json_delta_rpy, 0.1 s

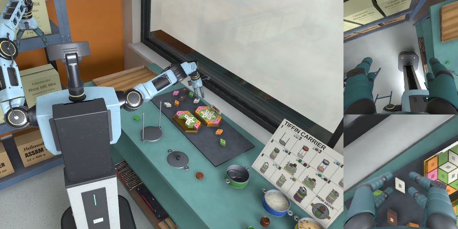R 357 -761 70, -10 -32 -94, -96 29 1, 32, tips 19 -24 131, 19 24 131, -19 24 131, -19 -25 131. L 512 164 439, 0 0 -100, 0 -100 0, 112, tips 19 66 131, 19 -66 131, -19 -66 131, -19 66 131. Base. Camera -946 8 1083, 71 -32 -62, -35 -93 8

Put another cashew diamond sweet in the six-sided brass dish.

{"right": {"rotation": {"roll": 0.0, "pitch": 0.0, "yaw": 0.2}}}
